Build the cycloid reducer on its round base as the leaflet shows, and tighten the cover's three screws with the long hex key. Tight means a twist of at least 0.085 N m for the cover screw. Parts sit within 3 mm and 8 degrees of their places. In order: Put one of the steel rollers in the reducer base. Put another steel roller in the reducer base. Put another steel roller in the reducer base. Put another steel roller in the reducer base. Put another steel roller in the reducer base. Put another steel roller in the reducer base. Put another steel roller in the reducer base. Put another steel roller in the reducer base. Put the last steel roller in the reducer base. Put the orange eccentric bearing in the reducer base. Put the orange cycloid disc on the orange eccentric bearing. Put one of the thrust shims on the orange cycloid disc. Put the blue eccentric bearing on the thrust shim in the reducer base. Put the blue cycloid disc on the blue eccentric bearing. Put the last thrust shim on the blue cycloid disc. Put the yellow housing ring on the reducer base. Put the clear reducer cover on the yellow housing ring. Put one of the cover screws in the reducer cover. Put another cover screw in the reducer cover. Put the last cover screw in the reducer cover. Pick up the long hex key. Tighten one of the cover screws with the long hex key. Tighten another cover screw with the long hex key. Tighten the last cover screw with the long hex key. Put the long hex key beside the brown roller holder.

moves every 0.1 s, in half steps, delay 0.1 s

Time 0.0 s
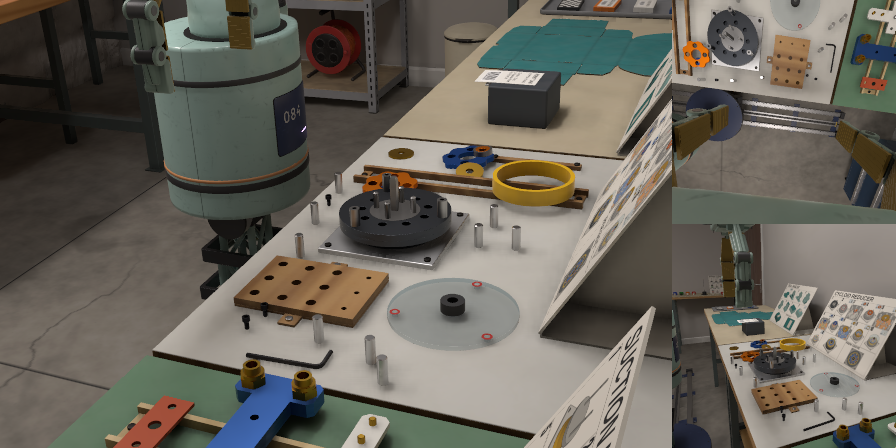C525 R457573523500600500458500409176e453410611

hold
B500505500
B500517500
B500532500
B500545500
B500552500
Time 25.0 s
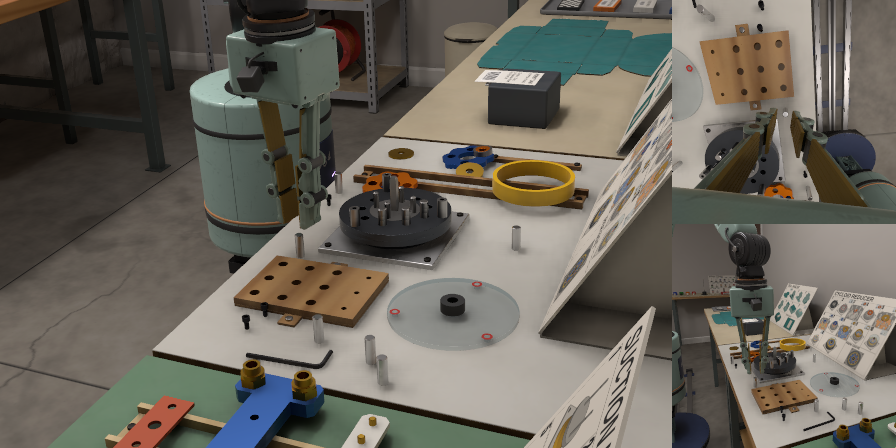C525 R481628536501600500423501563027e471459618

hold
hold
R500514500
R500526500
R500532500
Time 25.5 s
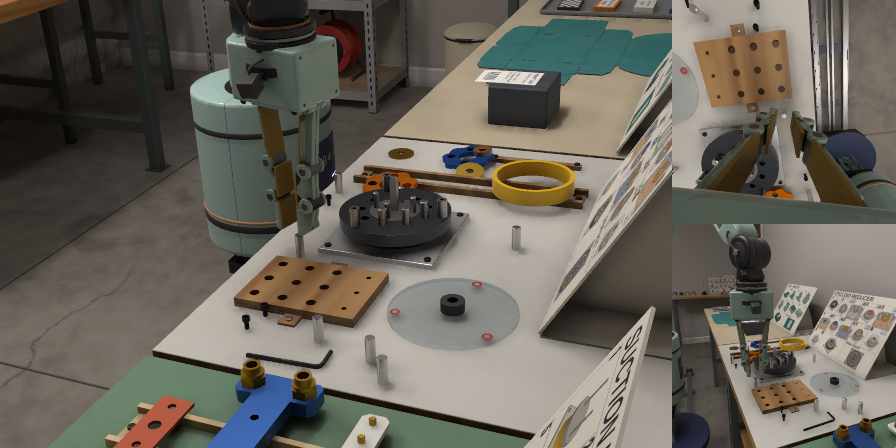C525 R480629536500600500423500564027e472459617

R501524501
R500514500
R500506500
hold
R500500500499500501473
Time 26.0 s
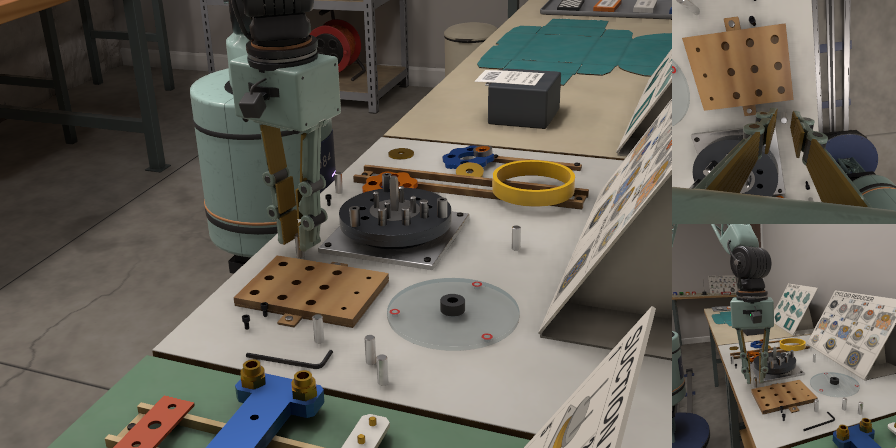C525 R480635536500600501423500564027e472462614

hold
R500500500500500500500
hold
hold
hold
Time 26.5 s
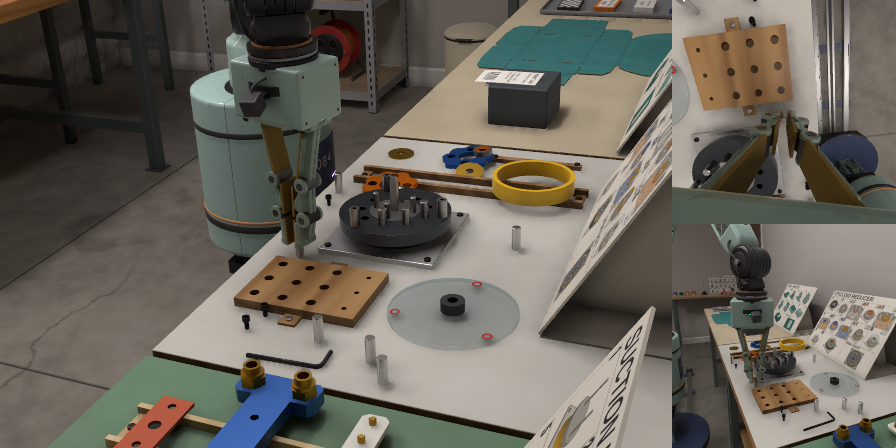C525 R480635536500600500423500564011e472462614

R500498500
R500490500
R500476500
R503454500
R504432501
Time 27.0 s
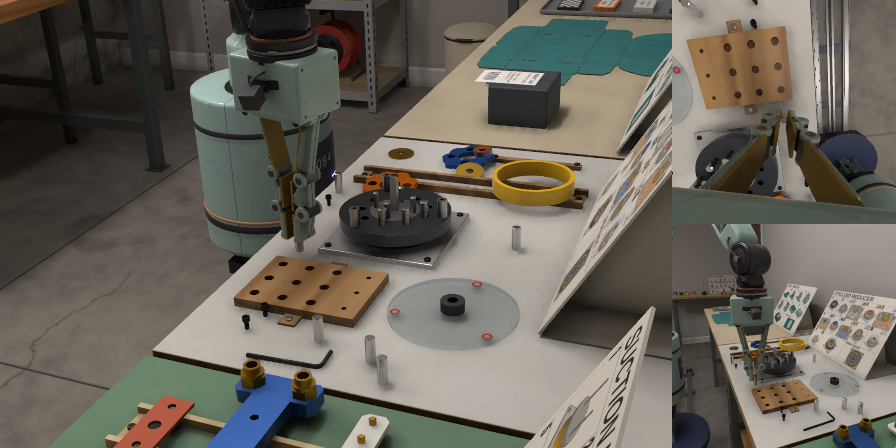C525 R480632536500600500423500564010e472461615

R507410504500498500500
R513400504
R523396505503496500500
R533402509503496500500
R553418517503494500500
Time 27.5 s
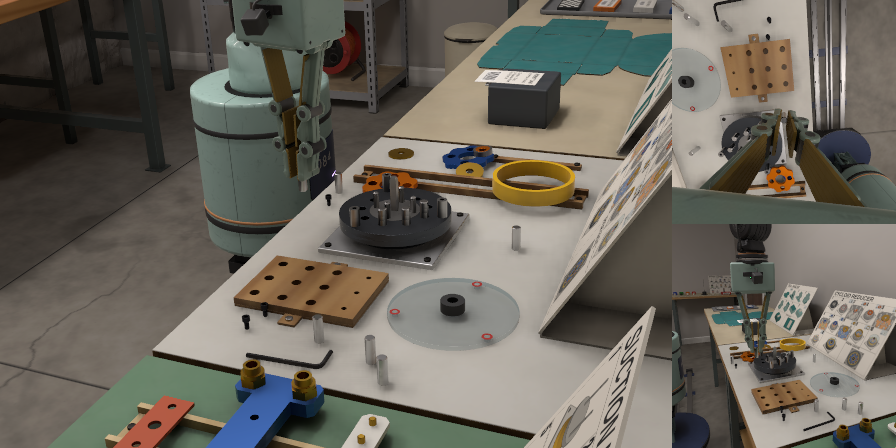C525 R484608537500600499422500562010e472451629

R570442522503492500500
R576500522503492500500
R570552519503492500500
R553590514501494499500
R533600509500494497500
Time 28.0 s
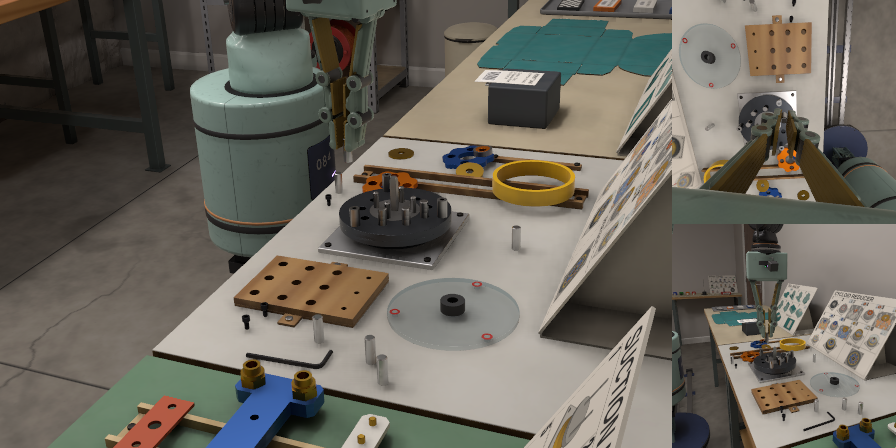C525 R501605542498600500418498557010e479449635

R514588505
R506570503
R501540501
R500518500
hold
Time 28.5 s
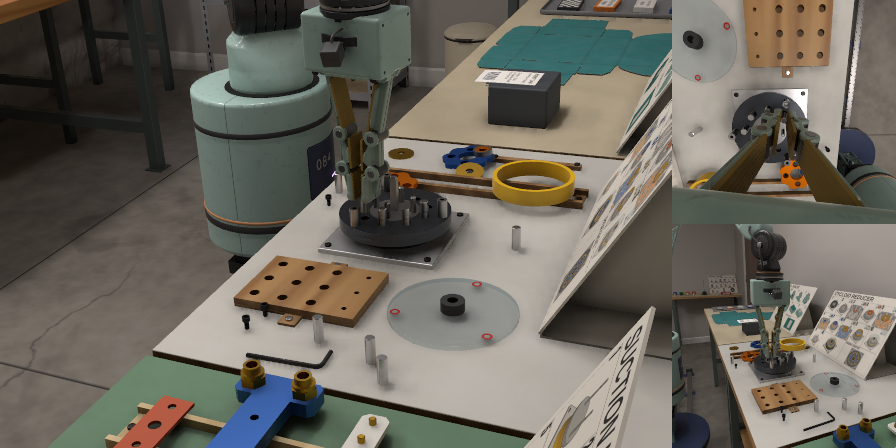C525 R504623543500600500417500556010e484455625

hold
hold
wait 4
R500506500
R500512500
R500518500
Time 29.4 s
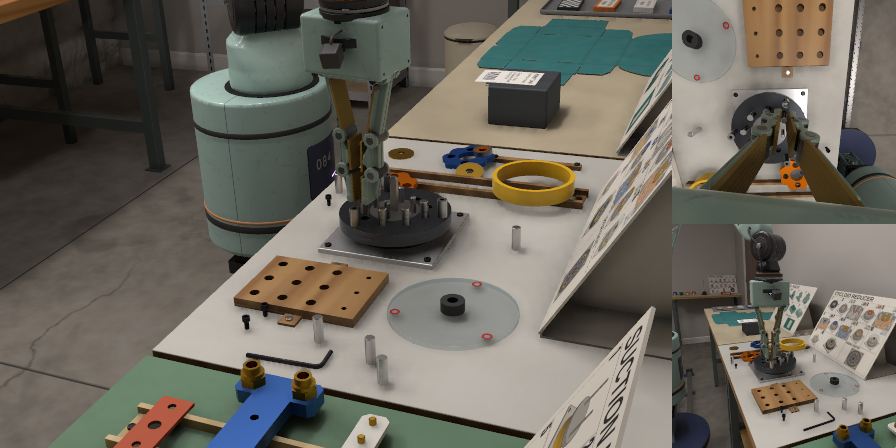C525 R504624543500600500417500556010e484456625

R501520501
R500518500
R500512500500500500514
R500504500500500500506
hold
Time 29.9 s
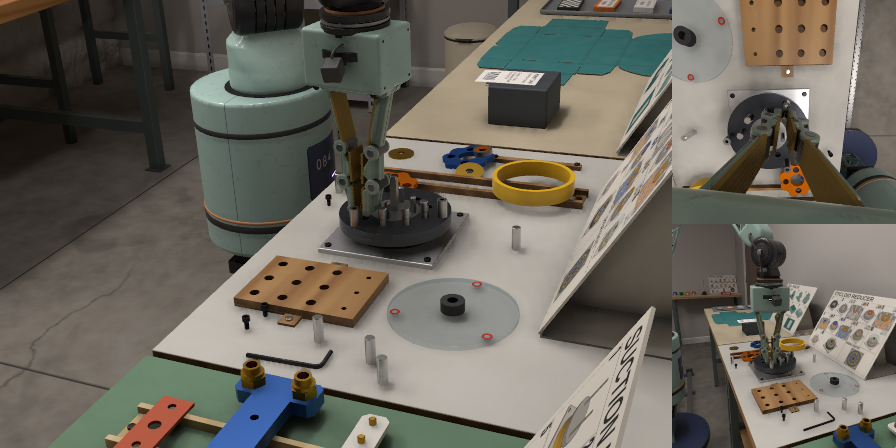C525 R504628543500600500417500556014e484457622

hold
hold
hold
R500496500
R500478500
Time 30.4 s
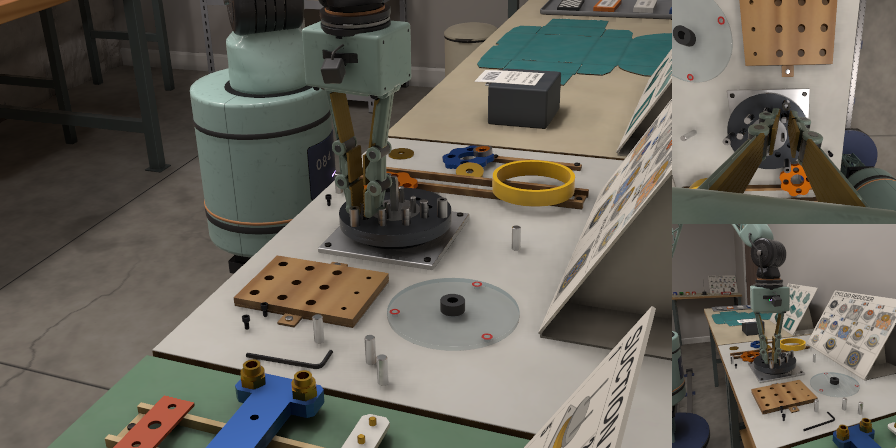C525 R504628543500600500417500556017e484457622

R504458498500500500510
R524442495500510500500
R552444489500520500500
R580456482500526500500
R598472477500528500500
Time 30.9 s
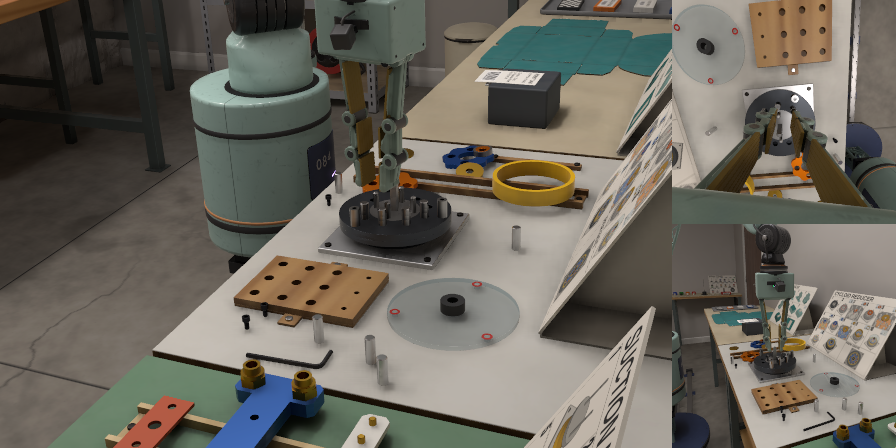C525 R511616542500600499422500563027e485454627

R608490476501530499500
R610502477501528499500
R607514474500528497500
R605524476499528499500
R598542477500528497500
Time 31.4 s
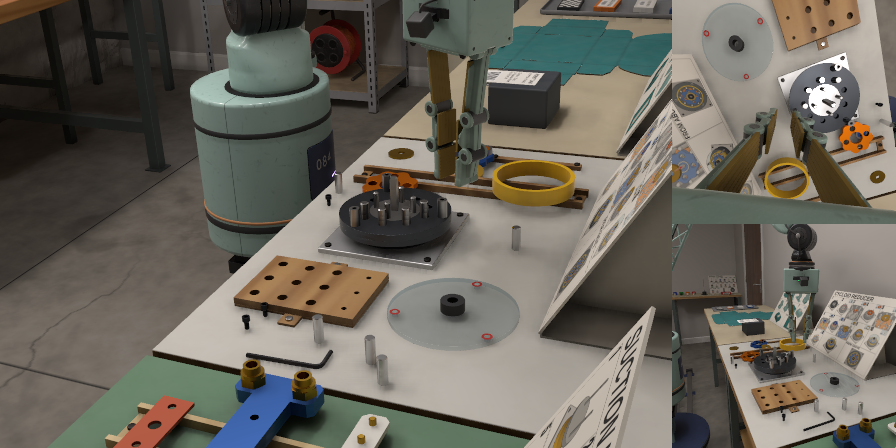C525 R537615535499600500441499581027e499460623

R590556480498526496500
R560562486498520496500
R534556493497514497500
R511536497
hold
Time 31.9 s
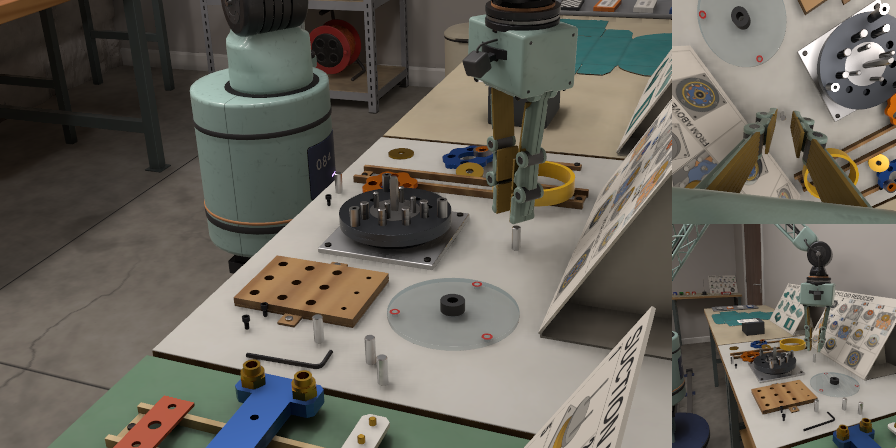C525 R554628531498600501457498590027e512471614

hold
R500500500
R500504500
R500516500
R500530500
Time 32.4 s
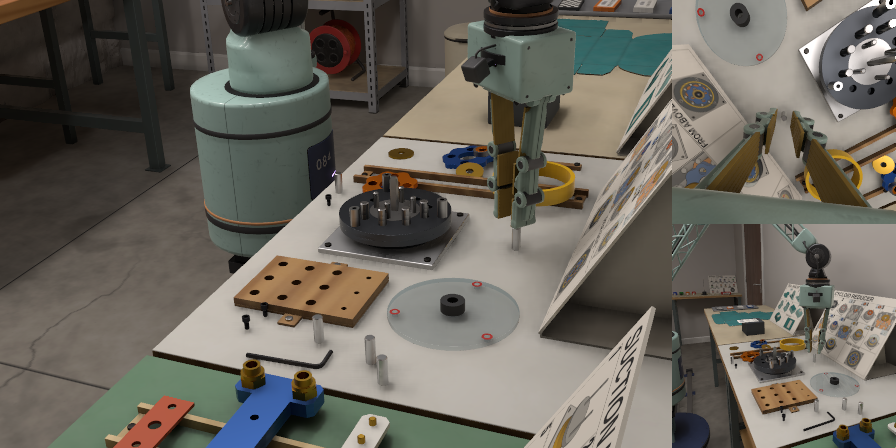C525 R554629532500600500457500590027e512471614

R501534501
R500526500
R500512500499500499500
R500504500
hold
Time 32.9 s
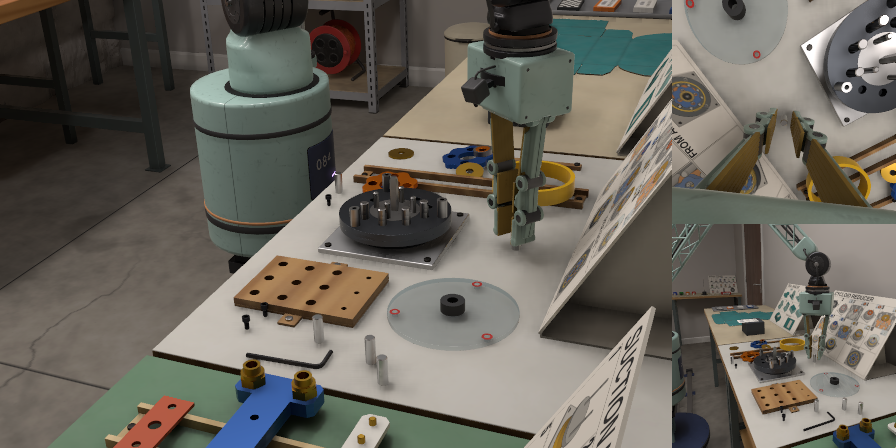C525 R554635532500600500457500590027e513474611

R500500500500500500474
R500500500
hold
hold
hold
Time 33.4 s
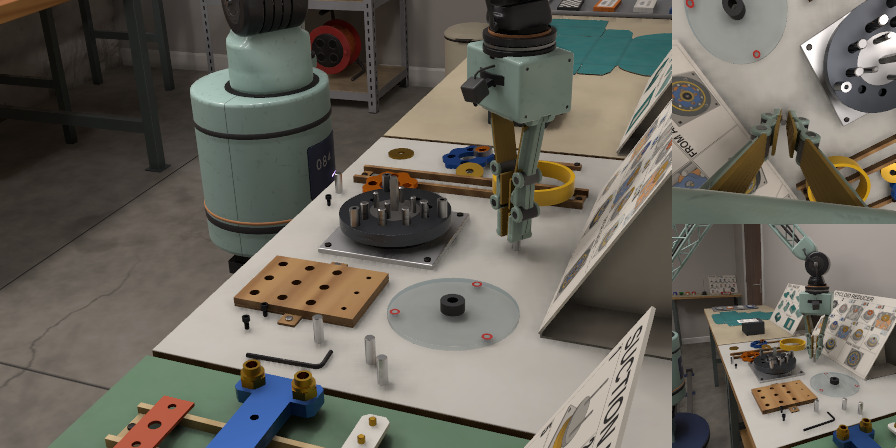C525 R554635532500600500457500590011e513474612

hold
R500498500
R500490500
R500478500
R499452501500502500500
R496426502
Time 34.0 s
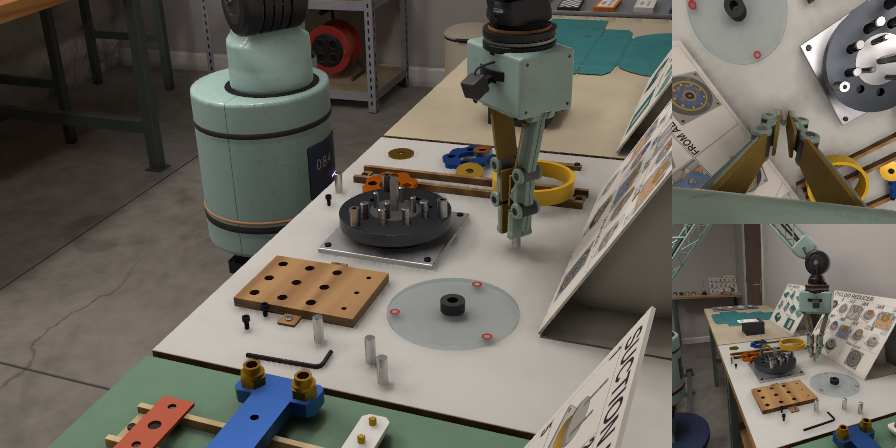C525 R554633532500600500457500590010e513473613

R489404503500504500500
R482396505503504500500
R471394511503506500500
R462396514503506500500
R448404520501508501500
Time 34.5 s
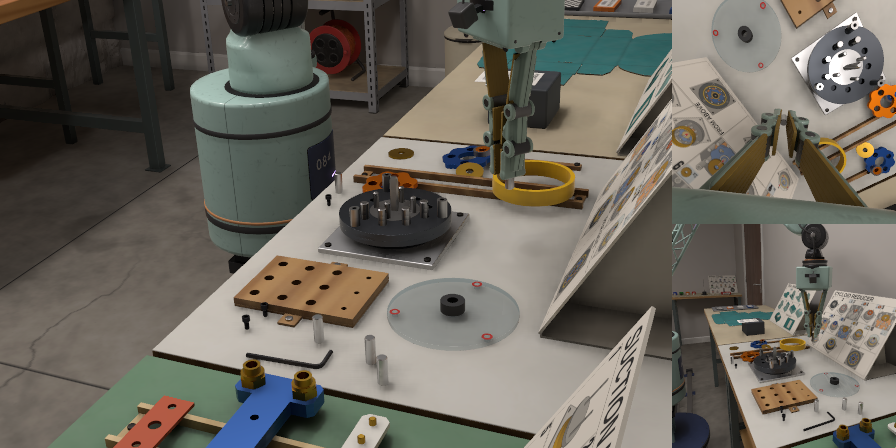C525 R550610533501600499460501592010e506462623

R437414523503510503500
R422428528503512503500
R410444531503514503500
R401472535503514503500
R398496538503514503500
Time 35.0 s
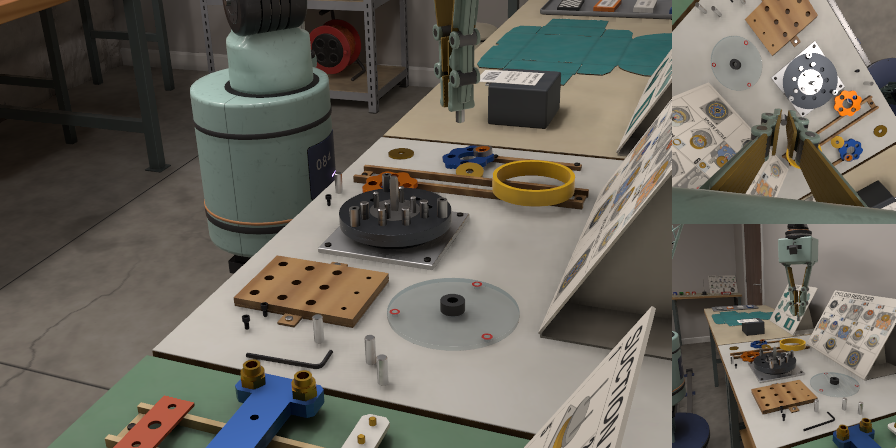C525 R533589539501600499469502595010e492450637

R399528537503514503500
R408552534503512503500
R422576528503510503500
R437590523502510504500
R455600515502508504500
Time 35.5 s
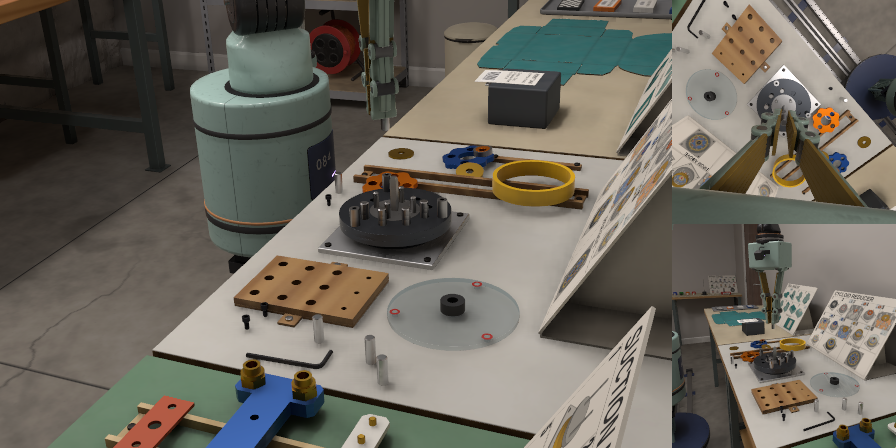C525 R509597548502600500480501598010e481445642

R469606512499506504500
R483596506499504501500
R490574505499504501500
R496542502
R500518500
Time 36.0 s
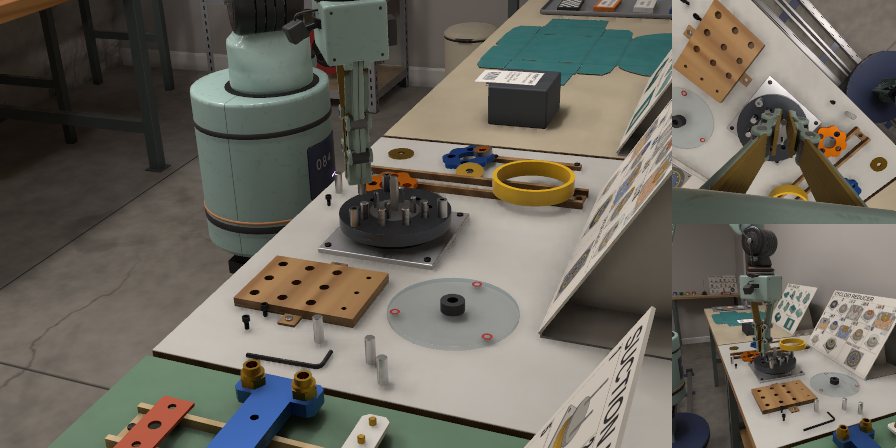C525 R502621551501600501485500599010e482452630

hold
hold
hold
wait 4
R499506501
R499512501
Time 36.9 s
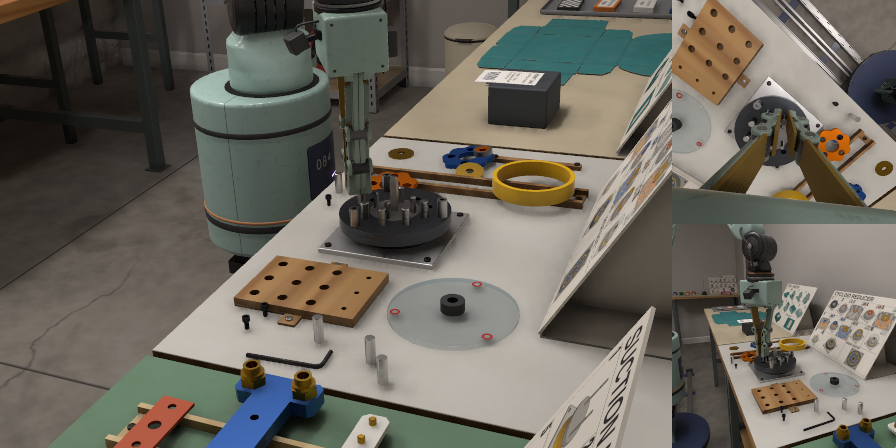C525 R502623551500600500486500599010e482452629

R500518500
R500518500
R500516500
R500510500500500500515
R501506501500500500506
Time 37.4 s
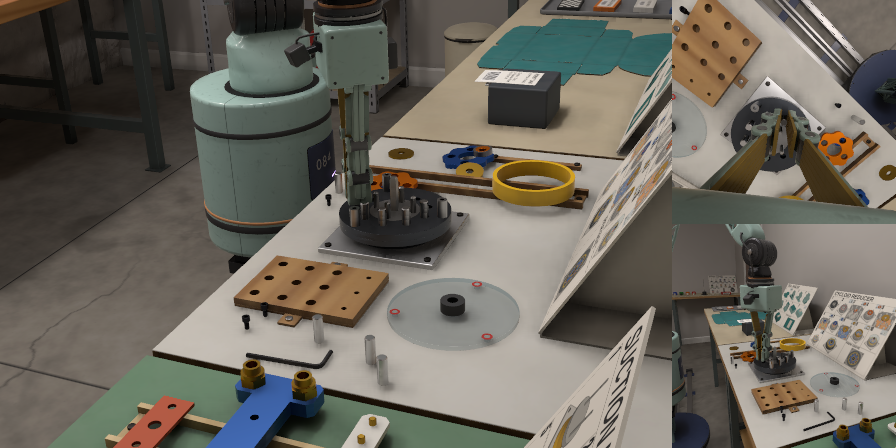C525 R502627551500600500486500599010e483454627

hold
hold
R499502499500500500500
hold
R500496500
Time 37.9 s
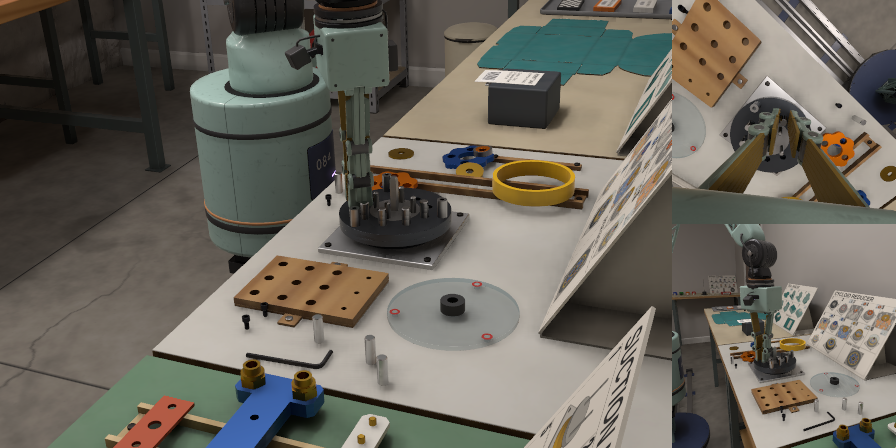C525 R502628551500600500486500599017e483454626

R501480501
R499462507500494500510
R492466534500466500500
R486488567500436500500
R481508595500422500500
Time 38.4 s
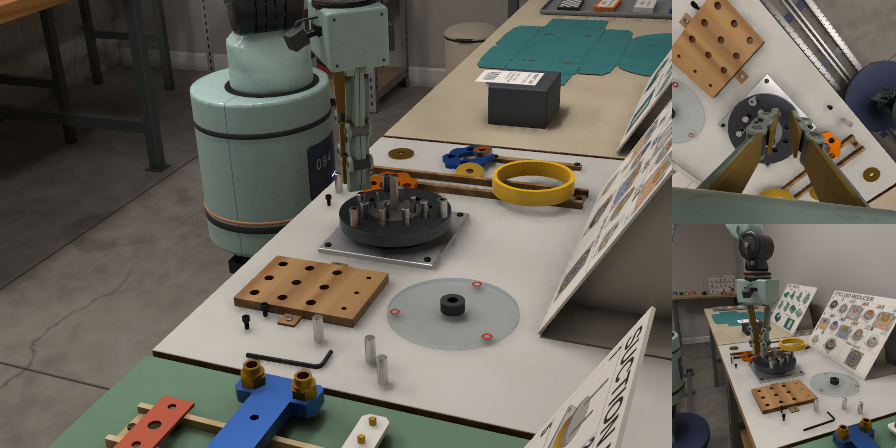C525 R501622556500600500470500596026e482451632

R479518607500422500500
R478526611501428501500
R479526607501436501500
R483520591504452501500
R486514570504468501500
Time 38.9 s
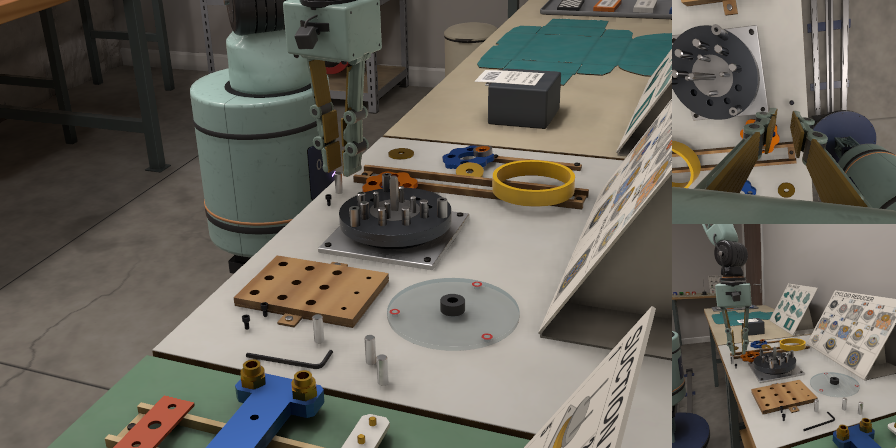C525 R496627583501600498419502558027e479444645

R493508537504484501500
hold
R500500500
hold
R500502500503500500500
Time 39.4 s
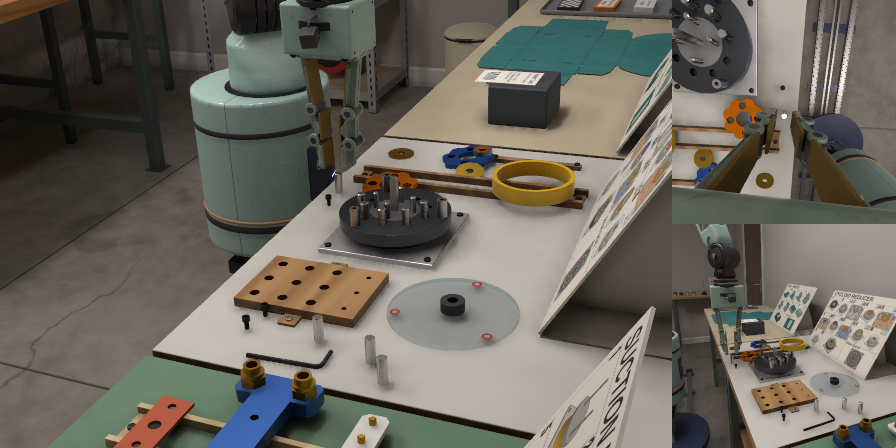C525 R495629590500600499413501550027e479442648

R500514500
R499528499
R500532500
R500526500
hold
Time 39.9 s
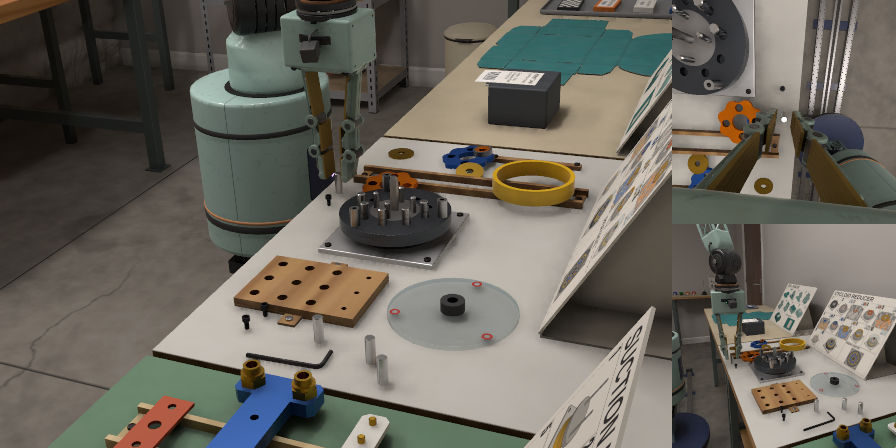C525 R494634589500600501413500550027e480445643

R500504500
hold
R500500500500500500473
hold
hold
